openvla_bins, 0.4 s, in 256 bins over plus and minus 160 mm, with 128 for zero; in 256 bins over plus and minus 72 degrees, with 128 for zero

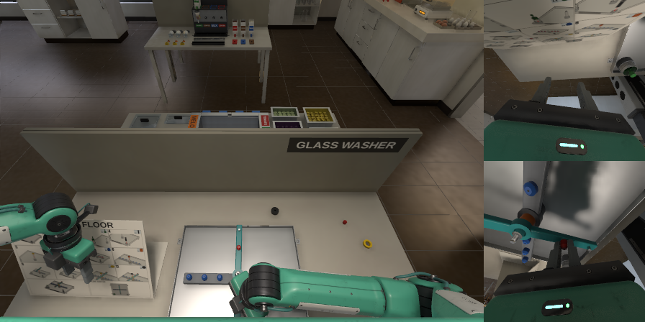R -14 416 637, -31 67 68, 50 72 -48, 14. L -427 295 580, -10 87 48, 95 23 -21, 53. Base. Head 0 48. Camera 867, 0 -67 -74

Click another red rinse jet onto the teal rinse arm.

130 117 119 116 128 128 0 128 128 128 128 128 128 123 128 128 128 128 128
